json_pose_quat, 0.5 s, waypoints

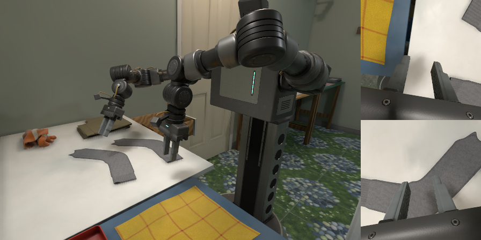R 667 -265 897, 54 18 -82, 17 -98 -10, 35. L 535 56 895, 12 -6 -99, 2 -100 7, 35. Base. Camera 866 585 1235, -55 -77 -33, -81 58 0
{"right": {"position": [0.667, -0.265, 0.897], "rotation": [0.072, -0.951, -0.069, -0.291], "gripper": 0.035}, "left": {"position": [0.535, 0.056, 0.895], "rotation": [0.032, 0.998, 0.014, 0.060], "gripper": 0.035}, "base": [0.000, 0.000, 0.000]}

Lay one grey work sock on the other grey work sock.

{"right": {"position": [0.667, -0.264, 0.898], "rotation": [0.072, -0.951, -0.069, -0.292]}, "left": {"position": [0.534, 0.057, 0.897], "rotation": [0.033, 0.997, 0.016, 0.061]}, "base": [0.092, -0.005, -0.120]}
